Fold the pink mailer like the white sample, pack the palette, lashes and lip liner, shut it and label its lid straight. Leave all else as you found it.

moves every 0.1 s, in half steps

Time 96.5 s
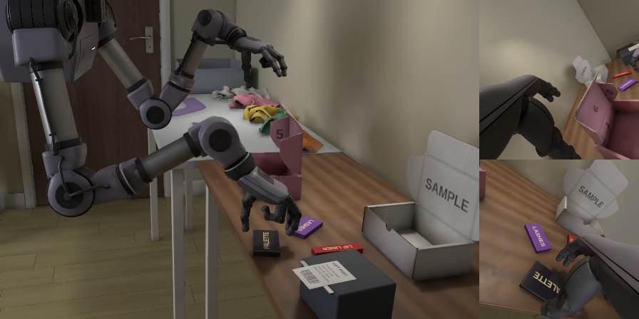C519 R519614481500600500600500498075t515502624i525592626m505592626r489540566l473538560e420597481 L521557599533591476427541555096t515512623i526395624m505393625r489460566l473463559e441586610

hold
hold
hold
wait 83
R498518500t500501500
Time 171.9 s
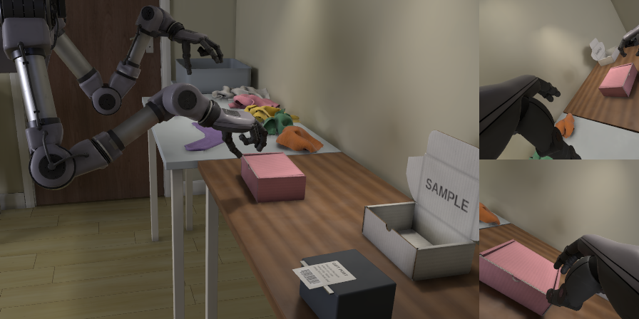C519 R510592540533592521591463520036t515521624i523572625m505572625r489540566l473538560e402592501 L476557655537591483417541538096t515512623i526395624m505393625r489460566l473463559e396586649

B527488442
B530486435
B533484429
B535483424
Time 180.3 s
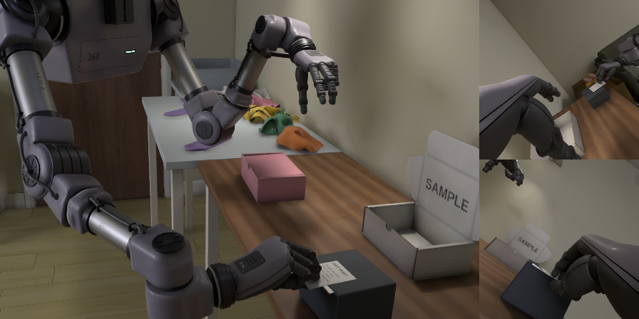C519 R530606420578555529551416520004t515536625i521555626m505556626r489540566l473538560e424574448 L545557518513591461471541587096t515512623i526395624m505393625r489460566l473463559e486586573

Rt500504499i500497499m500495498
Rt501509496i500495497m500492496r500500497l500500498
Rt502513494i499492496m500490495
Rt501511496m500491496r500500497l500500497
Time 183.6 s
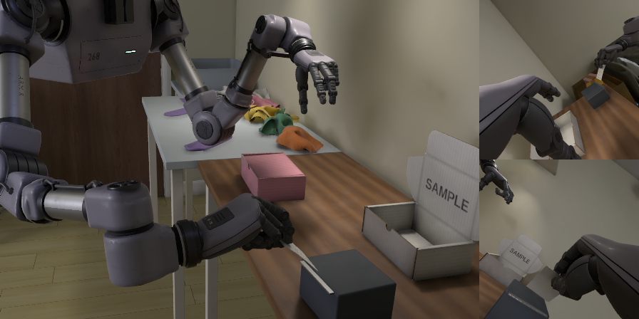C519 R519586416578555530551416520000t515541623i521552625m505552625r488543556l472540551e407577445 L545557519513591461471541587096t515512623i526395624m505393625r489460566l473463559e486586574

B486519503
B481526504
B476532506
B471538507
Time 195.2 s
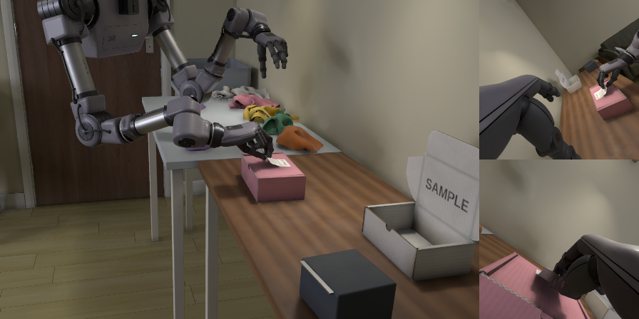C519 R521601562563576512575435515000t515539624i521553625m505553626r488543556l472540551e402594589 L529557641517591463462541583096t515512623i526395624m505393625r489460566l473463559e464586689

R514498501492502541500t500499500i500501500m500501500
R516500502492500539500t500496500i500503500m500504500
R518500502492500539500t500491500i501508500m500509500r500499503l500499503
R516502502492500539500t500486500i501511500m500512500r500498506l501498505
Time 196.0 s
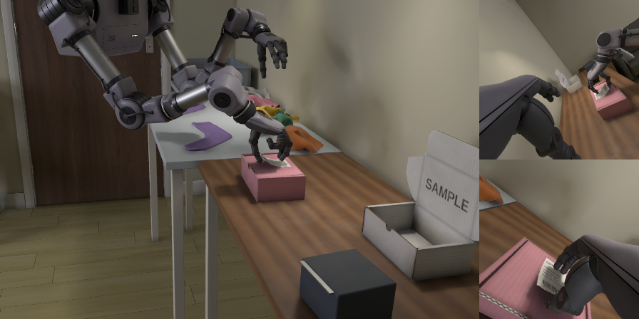C519 R526603563511599502597489519047t515511623i523574626m505574625r489540565l473538559e430582595 L529557641517591463462541583096t515512623i526395624m505393625r489460566l473463559e464586689

R514506503492500539500t500482498i501511500m500511500l500500501
R510506503492500539500t500484498i501511500m500511500r500500501
R506506503492500537500t500486499i501511500m500511500
R502506500495500530500t500489499i501510500m500511500
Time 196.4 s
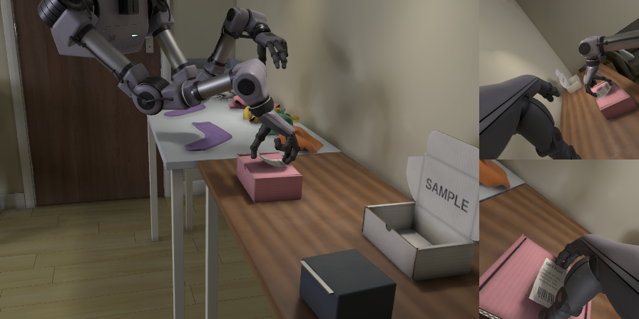C519 R527604563484599497597516519078t516492621i524583626m505586625r489540566l473538559e442571595 L529557641517591463462541583096t515512623i526395624m505393625r489460566l473463559e464586689

R496510500495500524500t500503502i501511500m500509500
R492514499t500510503i501512499m500509500
R490516499t500511503i501512499m500508500
R486516499i501513498m500507500
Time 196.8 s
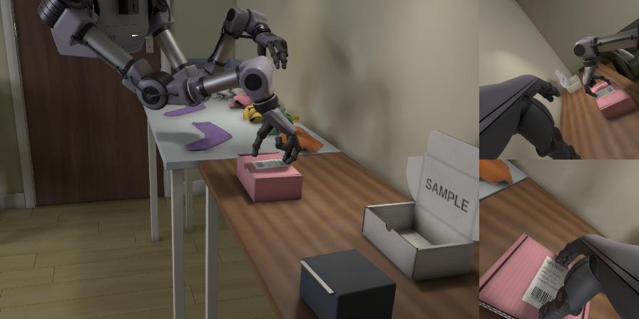C519 R526603563478597495596522519076t516499624i524588626m505592625r489540566l473538559e445567595 L529557641517591463462541583096t515512623i526395624m505393625r489460566l473463559e464586689

R486516499500502500500i501512498m500506500
R488516499500502498500i501511499
R488516499m500503501
R488516499502500500500t499501500i501508499m500501501
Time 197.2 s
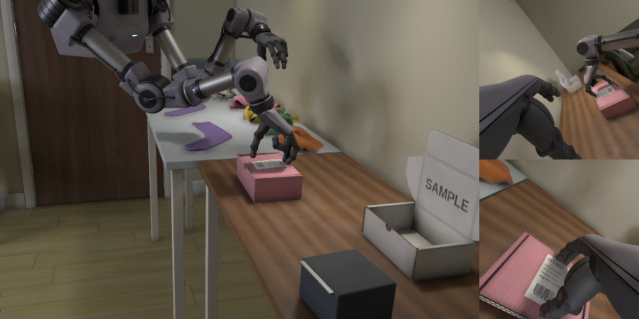C519 R525603563481598496596519519080t516500625i525594625m505597624r489540566l473538559e443569595 L529557641517591463462541583096t515512623i526395624m505393625r489460566l473463559e464586689

R488516499502500498500
R488516499m500498502
R488514501500500500500i500499500m500497502
Ri499494501m500496502
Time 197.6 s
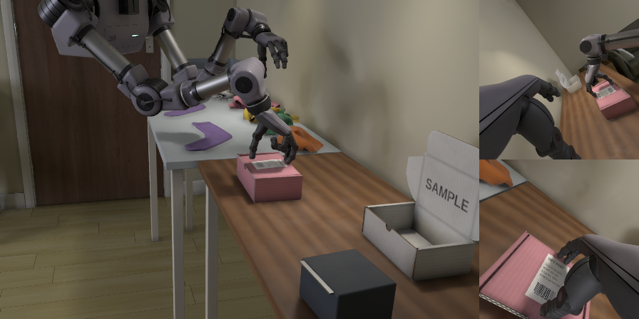C519 R524603563485599496597516519082t515501625i525599624m505598625r489540566l473538559e441572595 L529557641517591463462541583096t515512623i526395624m505393625r489460566l473463559e464586689

Ri499493501m500495501
Rm500494501
Ri500497500m500493501
Rm500492501
R490514499m500491501
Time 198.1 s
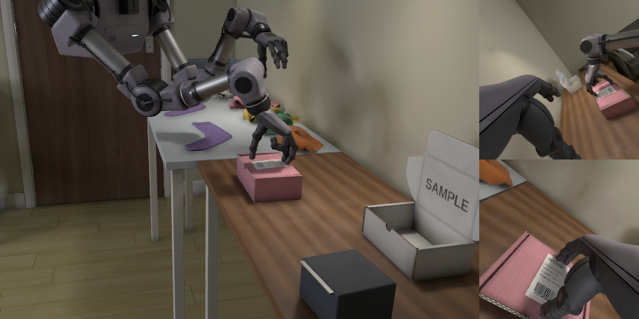C519 R524603563485599496597516519078t515501625i525592625m505596625r489540566l473538559e441572595 L529557641517591463462541583096t515512623i526395624m505393625r489460566l473463559e464586689

Rm500492501
R492506499m500492501
R492492501
R492478501
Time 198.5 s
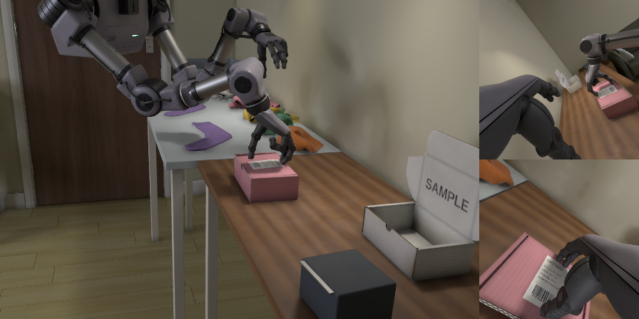C519 R523603563484599496597517519074t515501625i525592625m505589626r489540566l473538559e441572595 L529557641517591463462541583096t515512623i526395624m505393625r489460566l473463559e464586689

R496474500m500502500
R477482493m500505500
R435494487m500505499
R417506485
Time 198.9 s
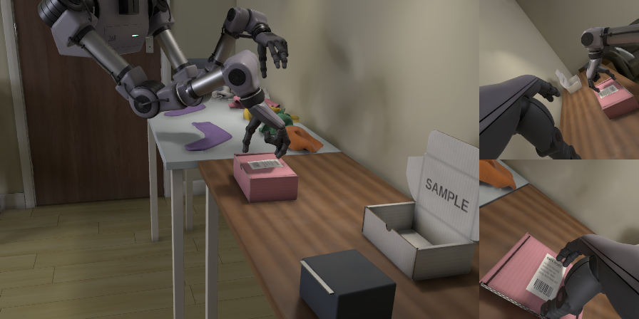C519 R517599561483599496597517519075t515501625i525592625m505591626r489540566l473538559e438575595 L529557641517591463462541583096t515512623i526395624m505393625r489460566l473463559e464586689

R439516489
R472522495
R492528497
R498528500
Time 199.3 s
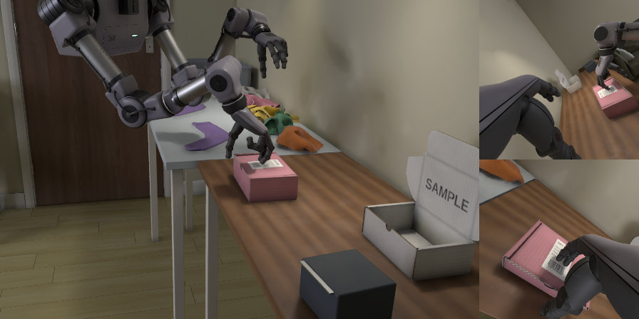C519 R508603560483599497597517519076t515501625i525592625m505592625r489540566l473538559e431581594 L529557641517591463462541583096t515512623i526395624m505393625r489460566l473463559e464586689

hold
hold
Ri500502501m500502501
hold
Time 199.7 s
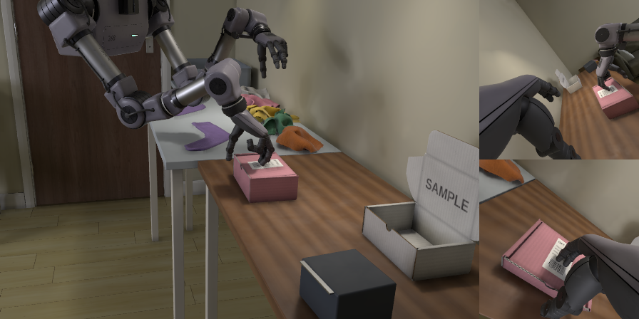C519 R509604560485599497597516519074t515501625i524591625m505591625r489540566l473538559e430581594 L529557641517591463462541583096t515512623i526395624m505393625r489460566l473463559e464586689

Rm500503501
Ri500503500
Rm500503500
hold
Ri500504500m500504500
R498490500
R498464500i500504499
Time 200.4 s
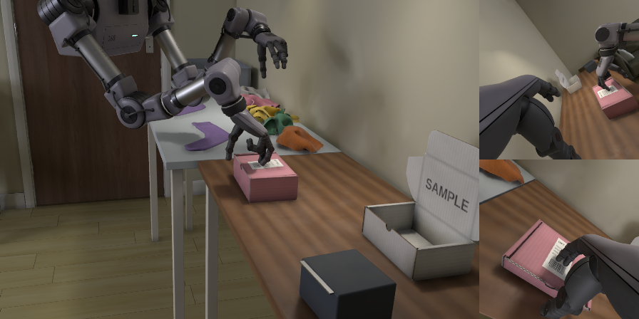C519 R508604560484599497597516520076t515501625i525592626m505592625r489540566l473538559e431581594 L529557641517591463462541583096t515512623i526395624m505393625r489460566l473463559e464586689

R505440490501502494500i500500499m500501500
R510434479502500484500i500498500m500498500
R509438471504500478500
R512444467505500472500
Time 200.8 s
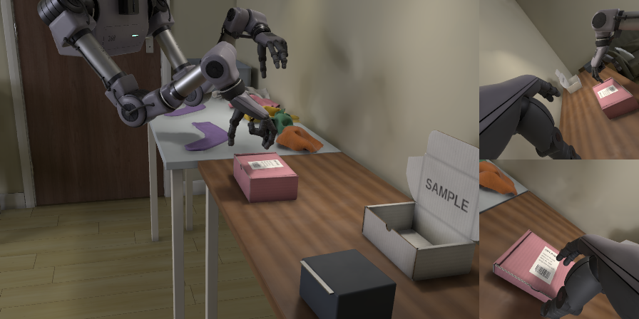C519 R510590556493600498598507519077t515501625i525593626m505593625r489540566l473538559e432579589 L529557641517591463462541583096t515512623i526395624m505393625r489460566l473463559e464586689

R516448463507500471500
R516450463507500471500
R511466475504500478500
R503486490
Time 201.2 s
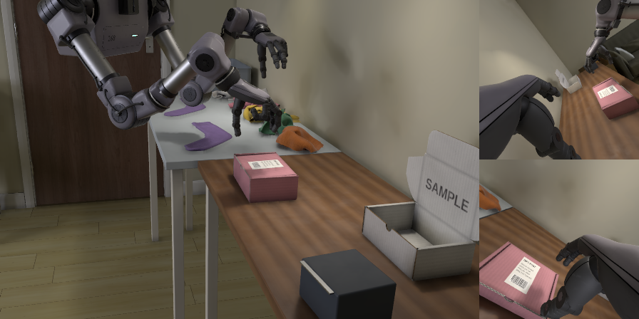C519 R514580549513599502597487519076t515501625i525592626m505593625r489540566l473538559e428578579 L529557641517591463462541583096t515512623i526395624m505393625r489460566l473463559e464586689

hold
hold
hold
hold
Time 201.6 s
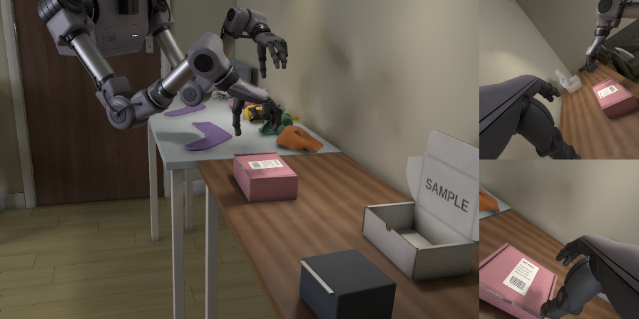C519 R514580550514599503597486519076t515501625i525592626m505593625r489540566l473538559e428578579 L529557641517591463462541583096t515512623i526395624m505393625r489460566l473463559e464586689

hold
hold
hold
hold
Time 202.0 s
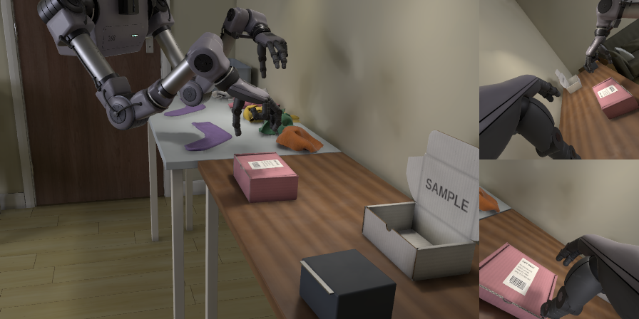C519 R514580550514599503597486519076t515501625i525592626m505593625r489540566l473538559e427578579 L529557641517591463462541583096t515512623i526395624m505393625r489460566l473463559e464586689

hold
hold
hold
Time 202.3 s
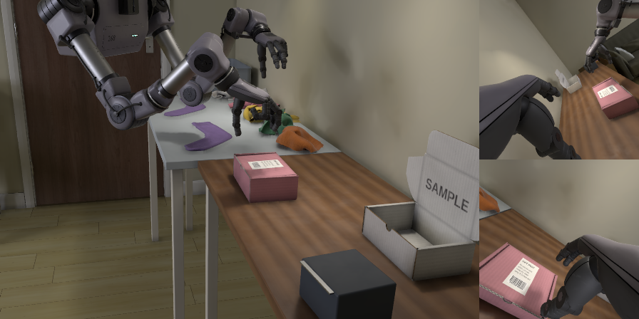C519 R514580550514599503597486519076t515501625i525592626m505593626r489540566l473538559e428578579 L529557641517591463462541583096t515512623i526395624m505393625r489460566l473463559e464586689

hold
hold
hold
hold
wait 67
done
